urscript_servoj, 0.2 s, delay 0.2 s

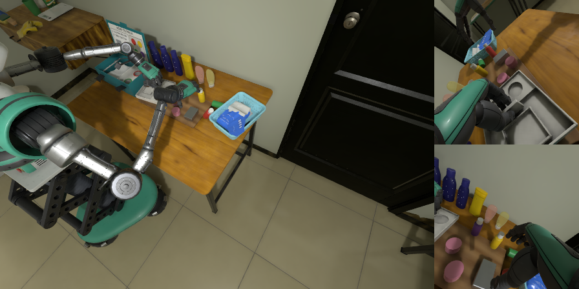R joints 4 51 22 116 58 -64 13, 525 -395 864, 22 17 -96, 97 -4 22, 85, tips 15 -4 124, 21 97 125, 4 97 125, -12 97 122, -27 94 107. L joints 88 -1 -82 47 103 -61 -54, 574 -139 780, 0 1 -100, 6 100 1, 2, tips 17 -38 124, 22 -56 126, 5 -54 125, -12 -51 122, -28 -52 109. Torso joints 171. Base. Camera 31 -874 1528, 42 30 -86, 47 -88 -7
servoj([0.0691, 0.8981, 0.3904, 2.0247, 1.0089, -1.1099, 0.2288]) # right
rq_move(28) # right
set_thumb([0.015, -0.004, 0.124]) # right
set_index([0.021, 0.097, 0.125]) # right
set_middle([0.004, 0.097, 0.125]) # right
set_ring([-0.012, 0.097, 0.122]) # right
set_little([-0.027, 0.094, 0.107]) # right
servoj([1.5325, -0.0206, -1.4398, 0.8213, 1.7934, -1.0722, -0.9474]) # left
rq_move(250) # left
set_thumb([0.017, -0.038, 0.124]) # left
set_index([0.022, -0.056, 0.126]) # left
set_middle([0.005, -0.054, 0.125]) # left
set_ring([-0.012, -0.051, 0.122]) # left
set_little([-0.028, -0.052, 0.109]) # left
set_torso([0.171])
set_base([0.000, 0.000, 0.0000])

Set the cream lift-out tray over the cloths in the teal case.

servoj([0.0694, 0.8986, 0.3916, 2.0254, 1.0097, -1.1109, 0.2292]) # right
rq_move(29) # right
set_ring([-0.012, 0.098, 0.122]) # right
set_little([-0.028, 0.098, 0.105]) # right
servoj([1.5659, -0.0009, -1.4339, 0.8582, 1.8029, -1.0954, -0.9156]) # left
rq_move(255) # left
set_thumb([0.017, -0.063, 0.113]) # left
set_index([0.020, -0.040, 0.118]) # left
set_middle([0.005, -0.048, 0.122]) # left
set_ring([-0.012, -0.047, 0.121]) # left
set_base([0.000, 0.000, -0.0002])
